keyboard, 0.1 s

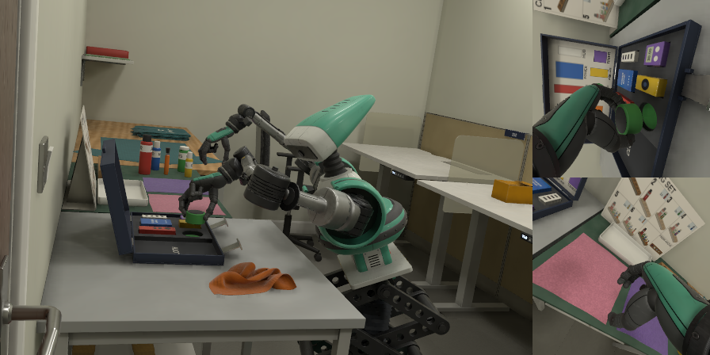R -149 387 2187, 0 100 0, -96 0 -29, 56, tips 15 11 124, 23 82 125, 6 82 125, -10 40 66, -22 39 59. L -155 463 1697, -16 82 -55, 96 0 -29, 50, tips 15 -14 124, 24 -80 125, 7 -77 125, -10 -43 56, -22 -41 51. Base. Camera 541, 2 19 98, 99 -12 0

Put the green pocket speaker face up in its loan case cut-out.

R> s1 x1 thumb 1 1 0 index 1 -1 0 middle 0 -1 0 L> x15
